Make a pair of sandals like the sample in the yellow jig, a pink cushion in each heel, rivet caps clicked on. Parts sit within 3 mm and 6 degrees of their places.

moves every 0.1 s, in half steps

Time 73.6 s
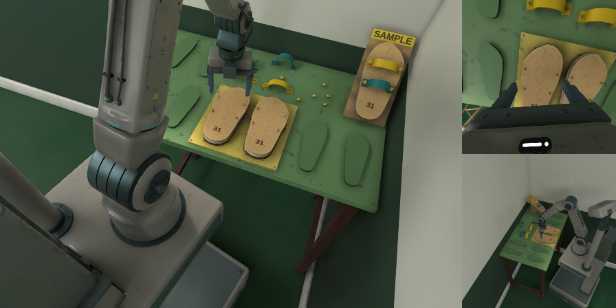C555 R506654415500600500600500496077e482531359

R520486568500460500460
R520492570500460500476
R520496570502460500500
R518500570502460500500
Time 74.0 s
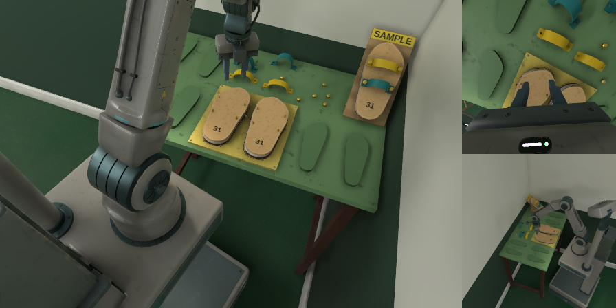C555 R510652430499600500597501525041e486536366

R518500568500460500500
R520502570500460500500
R520506570502462500500
R520508568502462500500
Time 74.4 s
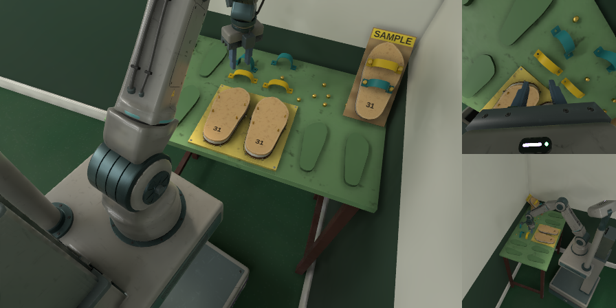C555 R514653444499600500586501551041e492543374

R518508568502460500500
R518510570500460498500
R518514570500460498500
R516518568502460500500
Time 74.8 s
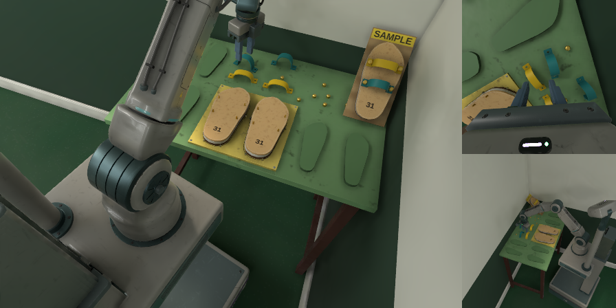C555 R518656458500600499568501574041e497553383

R518520562502462500500
R514520546502470500500
R508520530500480500500
R504512514
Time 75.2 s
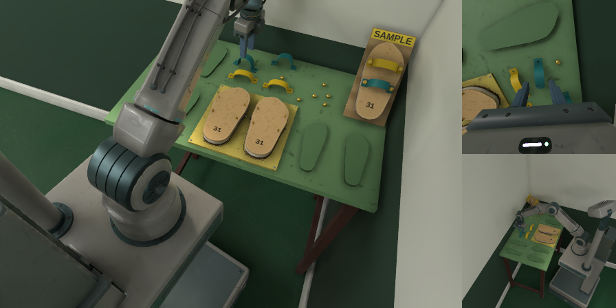C555 R520660467500600499552501585041e501562390

hold
R500500500502500498500
hold
hold
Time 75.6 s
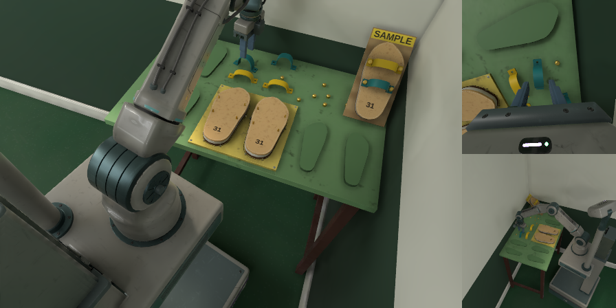C555 R520660467500600500552500585041e501563390

hold
hold
R498510500
R498520500500498500500
R498532500
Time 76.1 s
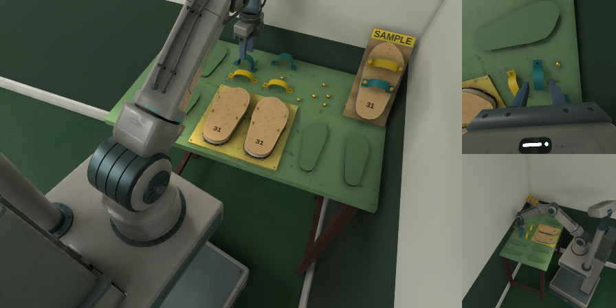C555 R520663467500600500552500586041e501564391

R500536500
R500526500
hold
hold
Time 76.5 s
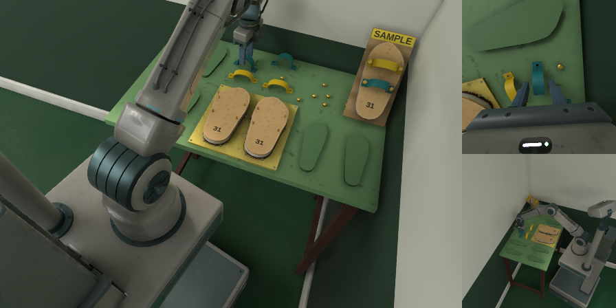C555 R520667467500600500551500586041e501566392

R500500498500500500472
R500500500
hold
hold
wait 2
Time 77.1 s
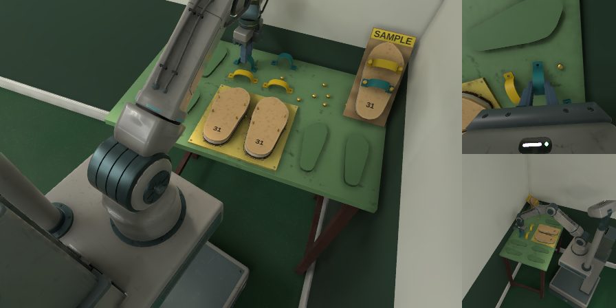C555 R520667467500600500551500586021e501566392

R500482498
R498464492500498500500
R492442468500496500500
R484436442500494502500
